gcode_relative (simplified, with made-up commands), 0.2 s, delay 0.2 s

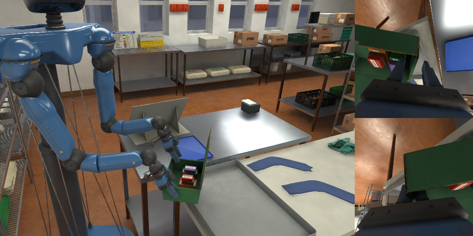R 588 34 88, 55 15 -82, -27 96 0, 14. L 488 261 122, 45 11 -88, -28 96 -3, 45. Base. Camera 1000 -836 927, -39 82 -42, 90 43 2

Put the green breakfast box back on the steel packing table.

T1 G91 G1 X0.0 Y0.0 Z0.0 A0.0 B0.0 C0.0 S7.5
T2 G91 G1 X9.8 Y2.6 Z-19.1 A0.0 B0.0 C0.0 S28.0
